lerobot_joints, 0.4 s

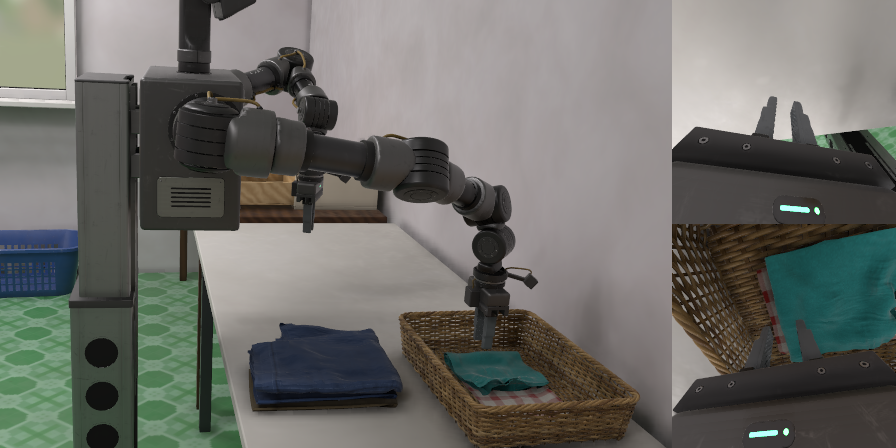R joints 85 1 -121 44 -62 18 -41, 649 -127 61, 1 3 -100, 2 -100 -3, 33. L joints 110 51 -125 142 -68 -7 -25, 346 324 180, 0 0 -100, -35 -94 0, 21. Torso joints 757. Base. Camera 21 -1534 666, 20 95 -24, 98 -19 6
{"right_j1.pos": 84.8, "right_j2.pos": 0.6, "right_j3.pos": -121.2, "right_j4.pos": 44.4, "right_j5.pos": -61.7, "right_j6.pos": 18.3, "right_j7.pos": -41.2, "right_grip.pos": 30, "left_j1.pos": 110.1, "left_j2.pos": 51.1, "left_j3.pos": -124.9, "left_j4.pos": 141.9, "left_j5.pos": -68.2, "left_j6.pos": -6.7, "left_j7.pos": -24.6, "left_grip.pos": 19, "t1.pos": 757.2, "forward.pos": 0.0, "left.pos": 0.0, "turn_left.pos": 0.0}

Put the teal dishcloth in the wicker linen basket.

{"right_j1.pos": 81.6, "right_j2.pos": 2.0, "right_j3.pos": -120.3, "right_j4.pos": 44.3, "right_j5.pos": -57.5, "right_j6.pos": 16.4, "right_j7.pos": -41.8, "right_grip.pos": 30, "left_j1.pos": 110.1, "left_j2.pos": 51.1, "left_j3.pos": -124.9, "left_j4.pos": 141.9, "left_j5.pos": -68.2, "left_j6.pos": -6.7, "left_j7.pos": -24.5, "left_grip.pos": 19, "t1.pos": 757.3, "forward.pos": 0.2, "left.pos": 0.0, "turn_left.pos": 0.0}
